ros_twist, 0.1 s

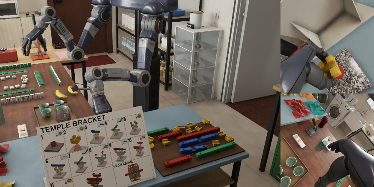R 521 -281 318, 0 0 -100, 100 0 0, 96, tips 15 -12 123, 21 106 124, 4 106 125, -13 107 122, -28 104 102. L 565 316 101, -1 -2 -100, -38 -93 2, 51, tips 15 -13 125, 24 -79 125, 7 -80 125, -10 -42 56, -22 -42 51. Base. Camera 1340 1281 837, -67 -61 -42, -68 73 1

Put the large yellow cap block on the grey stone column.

right_twist: {linear: {x: 0.000, y: 0.000, z: 0.000}, angular: {x: 0.00, y: 0.00, z: 0.00}}
right_gripper: {position: 0.096}
right_thumb: {thumb_x: 0.000, thumb_y: 0.000, thumb_z: 0.000}
right_index: {index_x: 0.000, index_y: 0.000, index_z: 0.000}
right_middle: {middle_x: 0.000, middle_y: 0.000, middle_z: 0.000}
right_ring: {ring_x: 0.000, ring_y: 0.000, ring_z: 0.000}
right_little: {little_x: 0.000, little_y: 0.000, little_z: 0.000}
left_twist: {linear: {x: -0.001, y: -0.004, z: -0.021}, angular: {x: 0.00, y: 0.00, z: 0.00}}
left_gripper: {position: 0.036}
left_thumb: {thumb_x: 0.000, thumb_y: 0.000, thumb_z: 0.000}
left_index: {index_x: 0.000, index_y: 0.000, index_z: 0.000}
left_middle: {middle_x: 0.000, middle_y: 0.000, middle_z: 0.000}
left_ring: {ring_x: 0.000, ring_y: 0.000, ring_z: 0.000}
left_little: {little_x: 0.000, little_y: 0.000, little_z: 0.000}
cmd_vel: {linear: {x: 0.000, y: 0.000}, angular: {z: 0.00}}
